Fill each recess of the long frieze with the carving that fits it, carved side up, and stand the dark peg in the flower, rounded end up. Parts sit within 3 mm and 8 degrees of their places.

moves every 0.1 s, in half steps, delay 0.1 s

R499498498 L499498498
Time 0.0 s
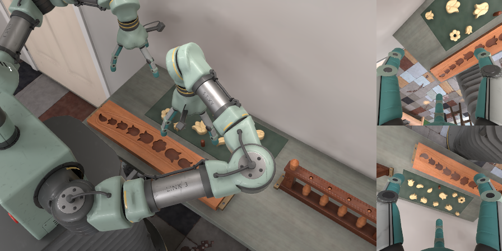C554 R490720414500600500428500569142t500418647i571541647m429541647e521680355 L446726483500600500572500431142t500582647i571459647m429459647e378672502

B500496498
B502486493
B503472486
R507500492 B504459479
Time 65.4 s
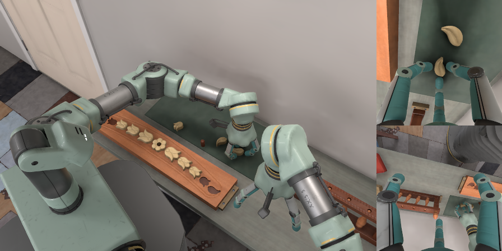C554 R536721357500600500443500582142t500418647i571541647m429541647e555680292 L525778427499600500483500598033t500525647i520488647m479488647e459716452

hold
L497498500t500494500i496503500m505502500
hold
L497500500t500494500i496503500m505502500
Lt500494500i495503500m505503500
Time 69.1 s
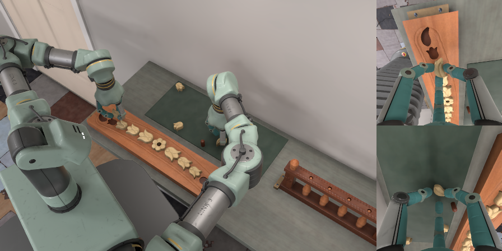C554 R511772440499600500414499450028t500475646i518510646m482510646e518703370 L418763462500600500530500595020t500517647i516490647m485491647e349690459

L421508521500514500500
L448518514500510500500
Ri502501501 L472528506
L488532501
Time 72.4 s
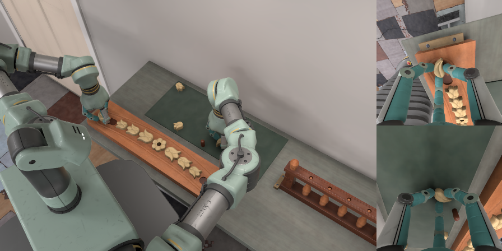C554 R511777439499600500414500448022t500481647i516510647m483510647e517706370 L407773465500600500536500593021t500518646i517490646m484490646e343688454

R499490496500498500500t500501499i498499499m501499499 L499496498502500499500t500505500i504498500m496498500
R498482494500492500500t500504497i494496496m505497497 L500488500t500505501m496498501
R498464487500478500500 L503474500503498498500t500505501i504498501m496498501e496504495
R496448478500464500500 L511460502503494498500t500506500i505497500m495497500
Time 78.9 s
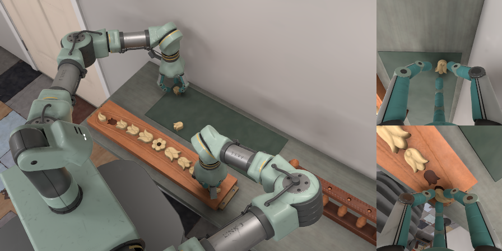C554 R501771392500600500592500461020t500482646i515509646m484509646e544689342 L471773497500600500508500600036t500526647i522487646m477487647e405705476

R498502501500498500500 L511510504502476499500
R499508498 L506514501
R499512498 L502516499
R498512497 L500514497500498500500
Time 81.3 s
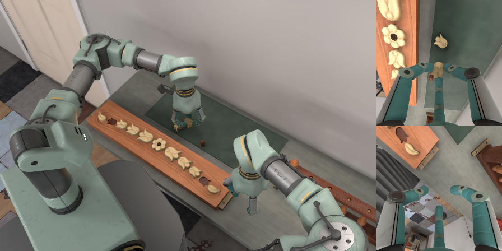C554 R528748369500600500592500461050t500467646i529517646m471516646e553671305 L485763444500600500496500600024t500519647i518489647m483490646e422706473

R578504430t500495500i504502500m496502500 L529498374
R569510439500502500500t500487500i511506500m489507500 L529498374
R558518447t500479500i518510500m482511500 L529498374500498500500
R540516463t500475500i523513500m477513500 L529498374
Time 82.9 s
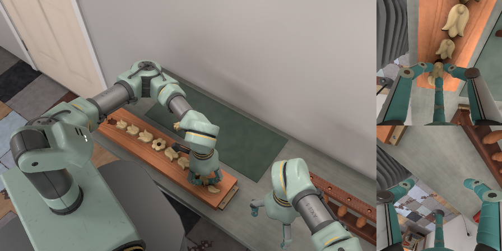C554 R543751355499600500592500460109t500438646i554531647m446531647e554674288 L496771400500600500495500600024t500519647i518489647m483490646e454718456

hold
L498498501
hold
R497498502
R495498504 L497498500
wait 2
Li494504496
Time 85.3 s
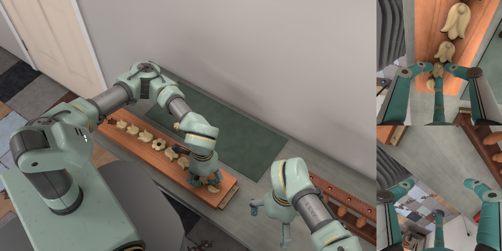C554 R543751356499600500592501460109t500438646i554531647m446531647e554674289 L496773401500600500496500600030t500522646i520488646m480488646e453718456

L497452532500504500500t500497500i497502501m503502500
L497452557500506500500
L496458585500506500500t500499500i499501500
L494470606500508500500t500496499i495503498m506503498
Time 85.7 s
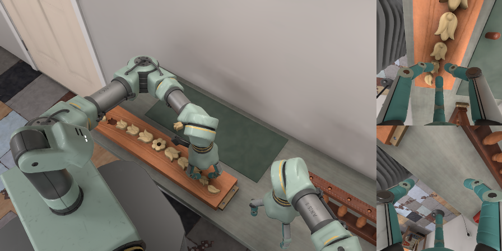C554 R543751356499600500592500460109t500438646i554531647m446531647e554674289 L496766407500600500499500600025t500520646i518489647m483490646e450712461

L494484619500508500500t500498500i497502499m502501499
L495500621500508500500t500496499i494503498m505503498
L495518611500508500500t500502501i501499501m498499501
L495532594500506500500i502499501
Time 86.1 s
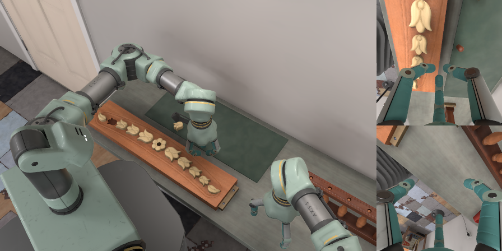C554 R543751356500600500592500460109t500438646i554531647m446531647e554674289 L495764425500600500503500600017t500517646i514492645m486492645e438708468

L495530564500506500500
L496522538t500501500
hold
hold
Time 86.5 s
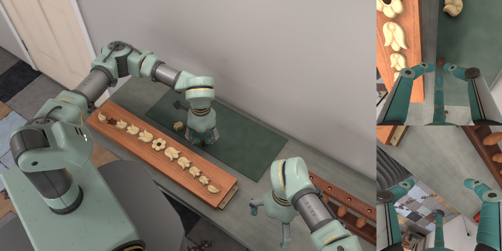C554 R543751356500600500592500460109t500438646i554531647m446531647e554674289 L495769436499600500506500600022t500519647i516491646m484491646e433709469

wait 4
L497498500
hold
hold
L498510501
L498522501
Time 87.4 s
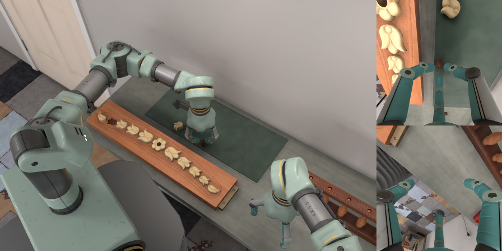C554 R543751356500600500592500460109t500438646i554531647m446531647e554674289 L495769437500600500506500600022t500519647i516491646m484490646e433710469

L497530500
L499532498
L499524498
L499516498
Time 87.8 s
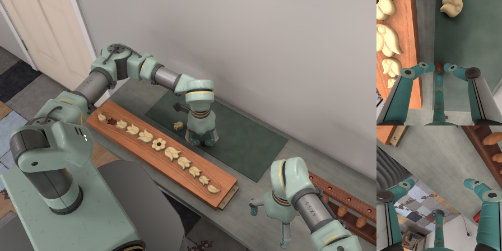C554 R543751356500600500592500460109t500438646i554531647m446531647e554674289 L495774437500600500506500600022t500519647i516491646m484490646e432713469

hold
hold
hold
Lt500495500i496502500m504502500
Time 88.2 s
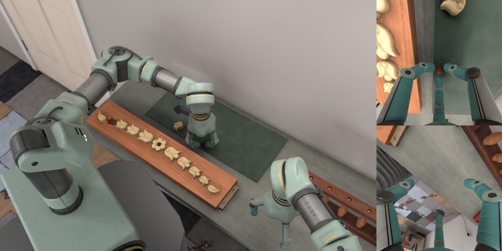C554 R543751356500600500592500460109t500438646i554531647m446531647e554674289 L495776437500600500506500600022t500519647i516491646m484490646e432713469

L497498500
Lt500495500
Lt500495500i496503500m504503500
Lt500495500i496502500m504503500
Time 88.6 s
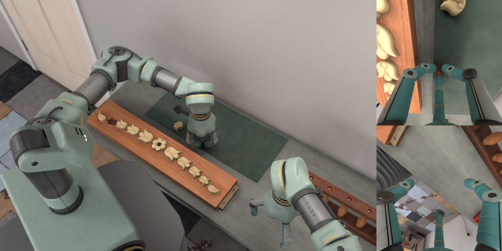C554 R543751356500600500592500460109t500438646i554531647m446531647e554674289 L495776437500600500506500600013t500514647i513493647m487492647e432713469

Lt500499500i498501500m502501500
Lt500497498i496502498m504502498
Lt500496497i495504496m506503496
hold
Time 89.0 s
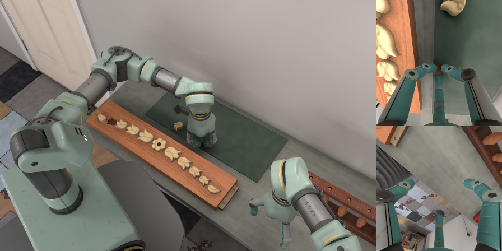C554 R543751356500600500592500460109t500438646i554531647m446531647e554674289 L495776437500600500506500600011t500513647i512493647m488493647e432713469

Li495503497m505503497
L497494500
L493484498
L478468497
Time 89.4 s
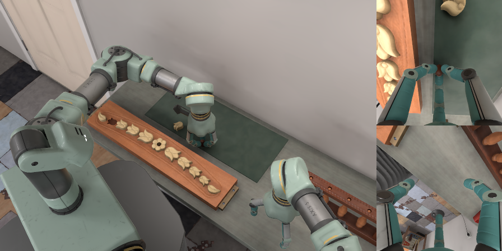C554 R543751356500600500592500460109t500438646i554531647m446531647e554674289 L495776437500600500506500600011t500513646i512493646m489493646e432713469

L455448496
L425432496
L398424494
L382428493
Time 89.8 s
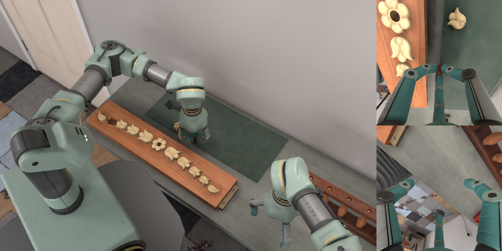C554 R543751356499600500592500460109t500438646i554531647m446531647e554674289 L487768436500600500506500600011t500513646i512493646m489493646e428710471

L374444491
L381464491
L394482492
L418496494
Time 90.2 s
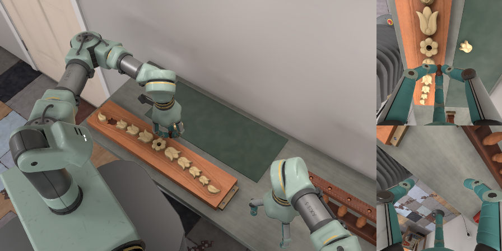C554 R543751356500600500592500460109t500438646i554531647m446531647e554674289 L465759435500600500506500600011t500513646i512493646m489493646e408704476

L446506495
L472512496
L488514497
L496512498
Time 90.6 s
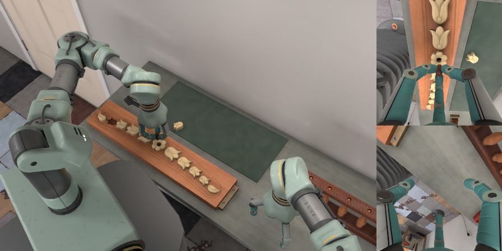C554 R543751356500600500592500460109t500438646i554531647m446531647e554674289 L458761435500600500506500600011t500513646i512493646m489493646e402704476

L499508498
L499504498
hold
hold
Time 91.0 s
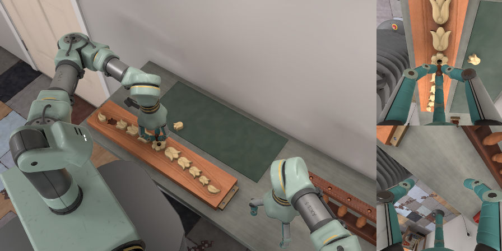C554 R543751356500600500592500460109t500438646i554531647m446531647e554674289 L458762435500600500506500600011t500513646i512493646m489493646e402705476

hold
L500500500
L500504500
L500510500
L499518498
L499524498
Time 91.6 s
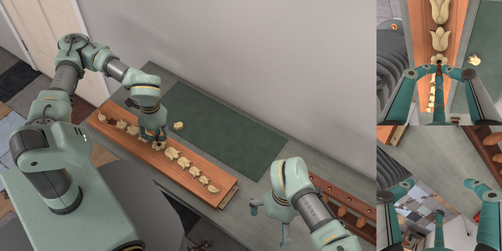C554 R543751356500600500592500460109t500438646i554531647m446531647e554674289 L458763435500600500506500600011t500513646i512493646m489493646e401705475

L499530498
L499530498
L499528498t500497498i497502498m503502498
L499520498t500499500i499501500m501501500
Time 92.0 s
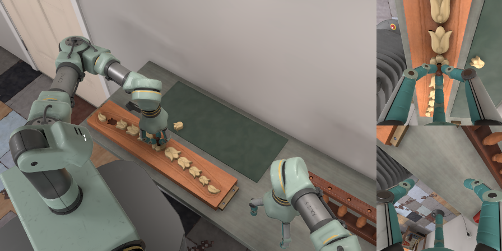C554 R543751356500600500592500460109t500438646i554531647m446531647e554674289 L458768435499600500506500600011t500513646i512493646m489493646e401709475

L499514498t500501500i501500500m499500500
Lt500502500i502499500m498499500
Lt500503500i503498500m497498500
L499496498
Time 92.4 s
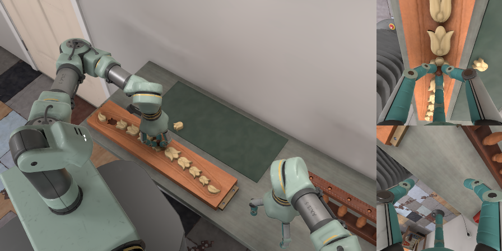C554 R543751356500600500592500460109t500438646i554531647m446531647e554674289 L458771435500600500506500600013t500514646i513493646m488493646e401710475

L500486500
L502470503500504500500t500503500
L506458508500508500500t500505500i503498500m496498500
L517460527500518500500t500509500i507496500m492496500
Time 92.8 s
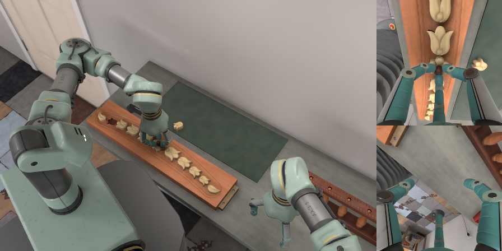C554 R543751356500600500592500460109t500438646i554531647m446531647e554674289 L459769435500600500507500600018t500517646i515491646m485491646e401709475

L531474549500528500500i507496500
L549498573500536500500
L558520589500540500500t500502500
L561536589502542499500
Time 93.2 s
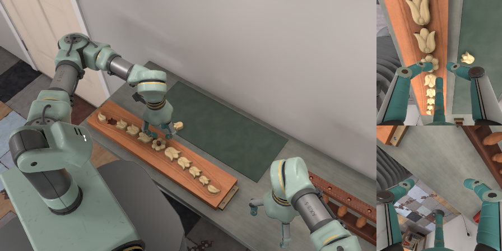C554 R543751356500600500592500460109t500438646i554531647m446531647e554674289 L465765444499600500523501597035t500525646i522487646m478488646e403705476

L551540579502540499500
L536532555502532499500
L521520532502522499500
hold
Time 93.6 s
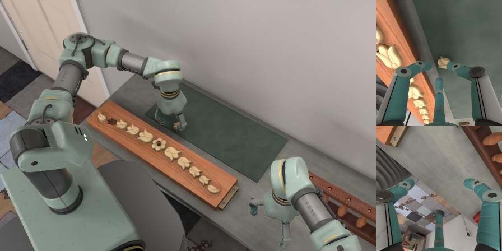C554 R543751356500600500592500460109t500438646i554531647m446531647e554674289 L473771456499600500542501591036t500526646i522487646m478487646e406706475

L502502503
hold
hold
hold
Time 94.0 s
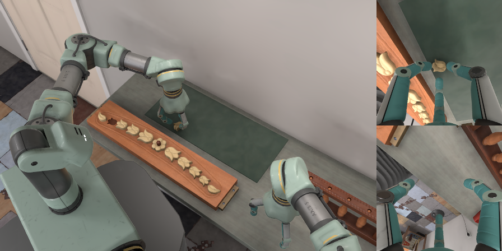C554 R543751356500600500592500460109t500438646i554531647m446531647e554674289 L474772457500600500545500589036t500526646i522487646m478487646e406706475

L499508498
L499516498
L499522498
L499522498
L499518498
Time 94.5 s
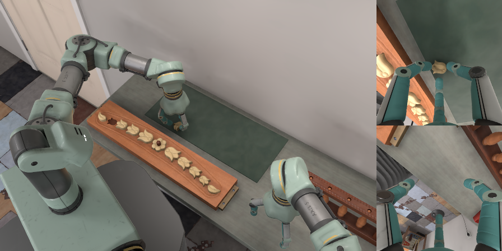C554 R543751356500600500592500460109t500438646i554531647m446531647e554674289 L474775457500600500545500589036t500526646i522487646m478487646e406708475

L499512498
hold
hold
hold
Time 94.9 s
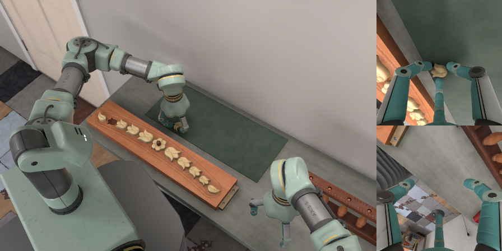C554 R543751356500600500592500460109t500438646i554531647m446531647e554674289 L474777457500600500545500589036t500526646i522487646m478487646e406709475

L499498498t500495500i496502500m504502500
hold
L499500498i496502500m504502500
Lt500495500i496502500m504502500
Lt500495500i496502500m504502500
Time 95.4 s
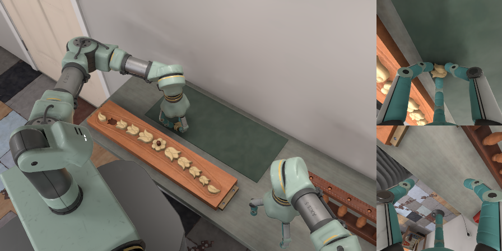C554 R543751356500600500592500460109t500438646i554531647m446531647e554674289 L474778457500600500545500589027t500521646i519489646m481489647e406709475

Lt500501500i496503500m501500500
Lt500498499i496502498m504502498
Lt500496498i494503497m506504497
Lt500496499i497501498m504503498
hold
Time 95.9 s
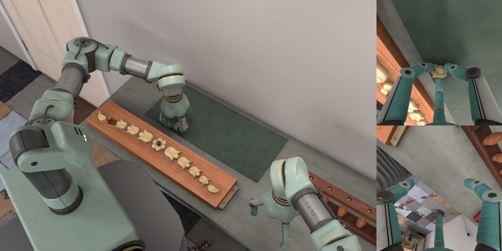C554 R543751356500600500592500460109t500438646i554531647m446531647e554674289 L474778457500600500545500589024t500520647i517490646m482490647e406709475

L499492498500502500500
L494482499500506500500i497502498
L480462500500514500500t500497498
L460440503500524500500
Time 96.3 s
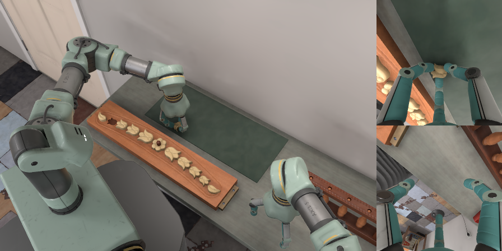C554 R543751356500600500592500460109t500438646i554531647m446531647e554674289 L474777457500600500546500589024t500520647i517490646m482490647e406708475

L436422505500534500500
L415414506500540500500
L400420507500542500500
L393436507498542501500m504503498
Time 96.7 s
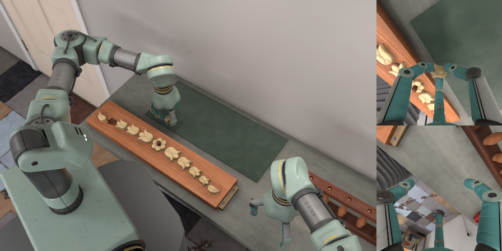C554 R543751356500600500592500460109t500438646i554531647m446531647e554674289 L463765458500600500563500578024t500520646i517490646m482490647e393699476

L390458507498542501500t500496499
L390478507498542501500i496502499m505504498
L390490507500542500500
L390496507500542500500
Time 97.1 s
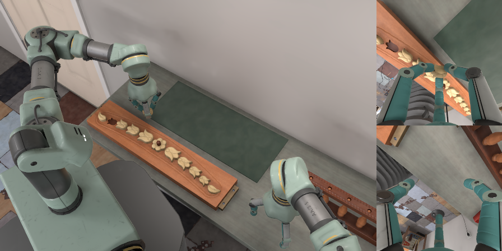C554 R543751356500600500592500460109t500438646i554531647m446531647e554674289 L445758460500600500579500561024t500520646i517490646m482490646e374695472

L390496507500540500500
L390498507500542500500
L398500506501542502500
L409504505501542502500
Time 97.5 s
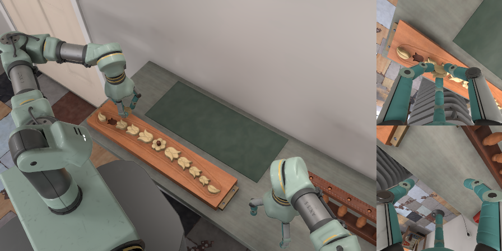C554 R543751356500600500592500460109t500438646i554531647m446531647e554674289 L427758461500600500591500541024t500520646i517490646m482490647e355693463

L432516503500536503500
L456532501498526501500
L476548501500516500500
L489556498
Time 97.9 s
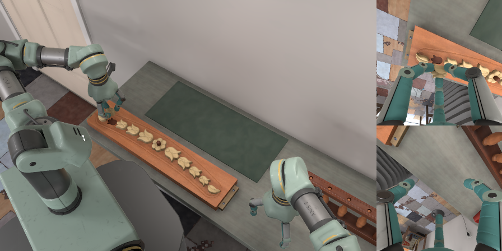C554 R543751356500600500592500460109t500438646i554531647m446531647e554674289 L417762462500600500597500522024t500520646i517490646m482490647e347692458

L496550498
L499536498
L499520498
hold
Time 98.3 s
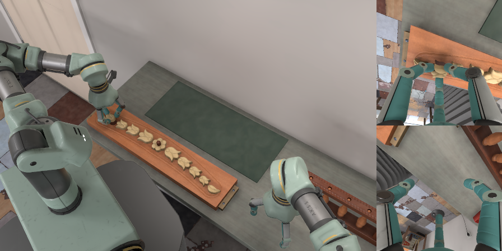C554 R543751356500600500592500460109t500438646i554531647m446531647e554674289 L416770462500600500598500520024t500520646i517490646m482490647e348692459

hold
hold
hold
L502500499
L503504498
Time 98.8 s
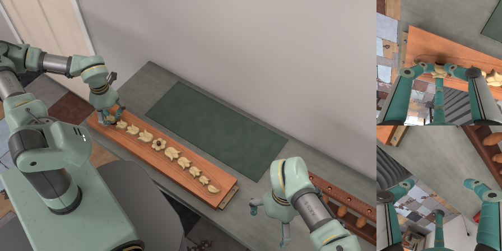C554 R543751356500600500592500460109t500438646i554531647m446531647e554674289 L416771463500600500598500520024t500520646i517490646m482490647e348693459

L503508498
L500512497
L500512497
L499510498t500497499i497502499m504503498
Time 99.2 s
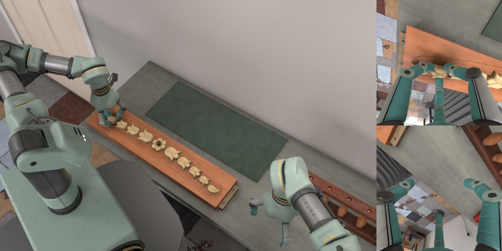C554 R543751356500600500592500460109t500438646i554531647m446531647e554674289 L416773462500600500598500520024t500520646i517490646m482490647e349693459

L499506498t500499500i499501500m501501500
Lt500501500i501500500m499500500
L499504498t500503500i502499500m498499500
L499502498t500503500i503498500m497498500
L499490498t500503500
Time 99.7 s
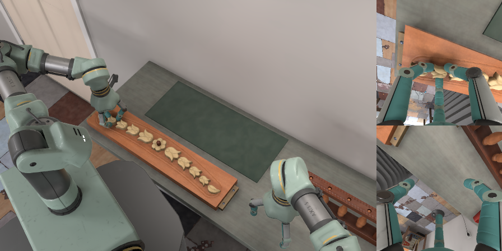C554 R543751356500600500592500460109t500438646i554531647m446531647e554674289 L416774462500600500598500520026t500521646i518490646m482489646e349693459

L499474498
L499446498t500502501
L500420497t500505500i504498500m496498500
L500404497t500513500i511494500m489494500
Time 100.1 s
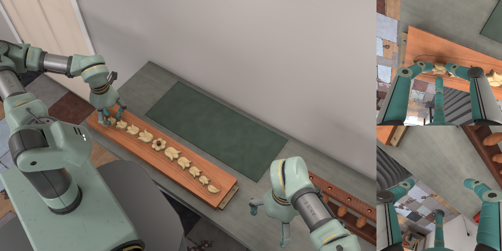C554 R543751356500600500592500460109t500438646i554531647m446531647e554674289 L416767463500600500598500520032t500524647i520488646m479488646e348692458

L499402496t500520500i518490500m483490500
L498418497t500525500i523487500m478487500
L499438498t500527500i525486500m476486500
L499464498t500521500i519489500m481489500
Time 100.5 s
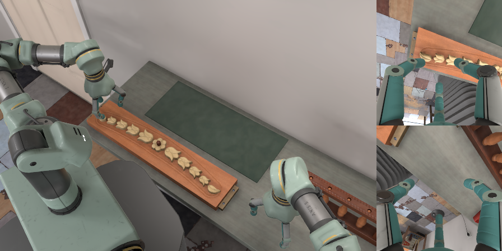C554 R543751356500600500592500460109t500438646i554531647m446531647e554674289 L416754462500600500598500520075t500546647i539478647m461478647e346691457

hold
hold
hold
L500496497i501499500
